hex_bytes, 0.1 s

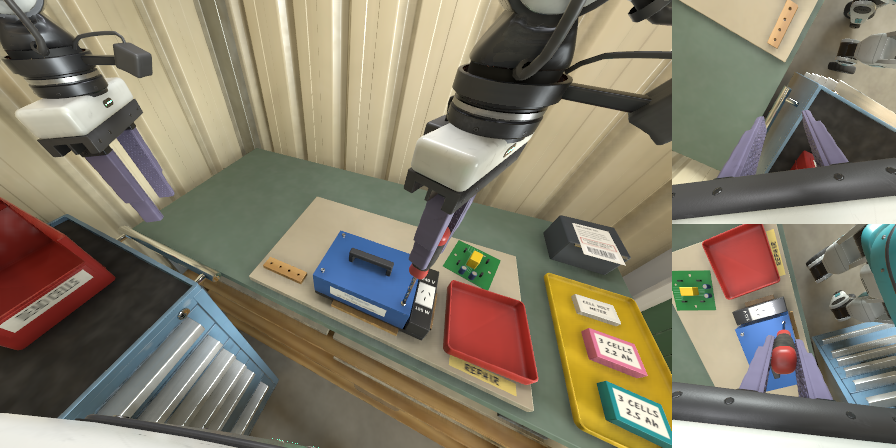R 124 237 187, 1 100 0, -76 1 -65, 29. L -301 241 294, 1 100 1, 21 0 -98, 54. Base. Head 8 45. Camera 498, 0 71 71, 100 0 0

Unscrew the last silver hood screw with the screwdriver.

80080080080180152CFFF80080080080080080094F800800800800800
